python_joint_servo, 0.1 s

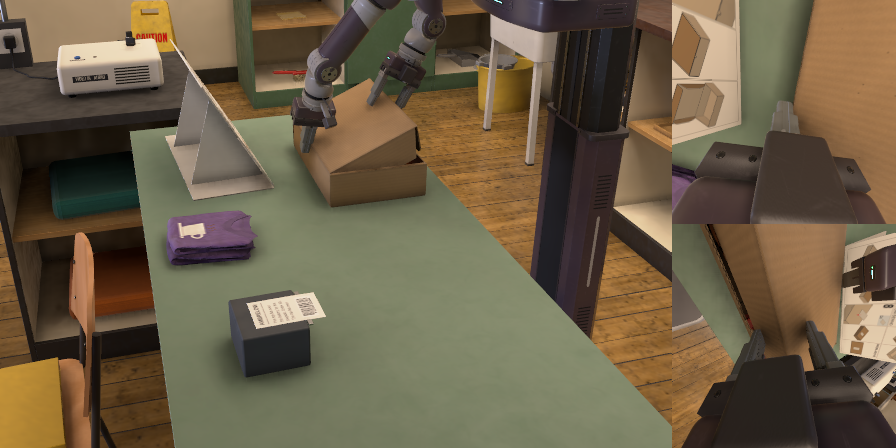R joints -34 42 55 92 26 -37 -82, 376 -45 147, 48 1 -88, 88 3 48, 60. L joints -17 98 -3 48 -151 -25 82, 578 -21 73, 17 -27 -95, -99 -3 -17, 0. Torso joints 951. Base. Camera 910 1769 815, -20 -86 -47, -97 23 -1
right.servo_j([-0.596, 0.739, 0.963, 1.603, 0.446, -0.649, -1.426])
right.gripper.move(0.060)
left.servo_j([-0.302, 1.714, -0.045, 0.830, -2.634, -0.441, 1.436])
left.gripper.move(0.000)
torso.move(0.951)
base.move(0.000, 0.000, 0.000)

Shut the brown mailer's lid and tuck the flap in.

right.servo_j([-0.596, 0.750, 0.963, 1.592, 0.446, -0.657, -1.426])
left.servo_j([-0.303, 1.719, -0.046, 0.826, -2.635, -0.444, 1.437])
